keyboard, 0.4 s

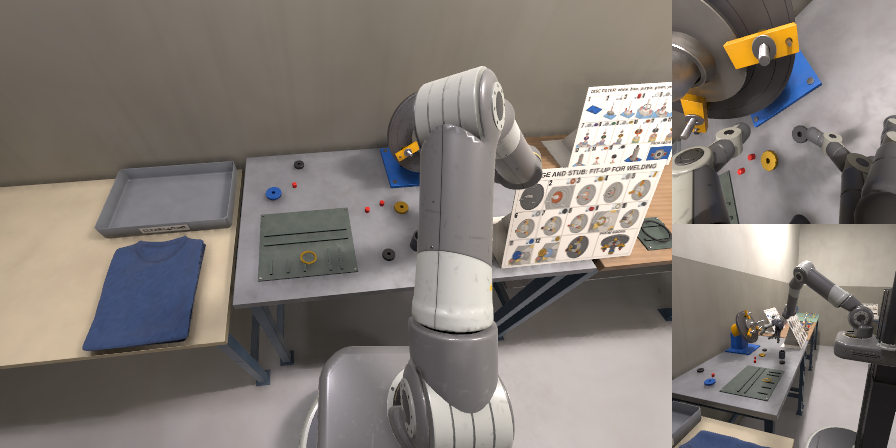R 356 705 696, -25 75 61, 78 53 -32, 75, tips 0 -58 176, 30 125 157, 0 41 178, -30 122 160. Base. Head 0 54. Camera 1694, 0 81 59, 100 0 0

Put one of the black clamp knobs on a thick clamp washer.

> a4 f23 s11 k18 e21 j18 x21 thumb 0 13 0 middle 0 -2 0
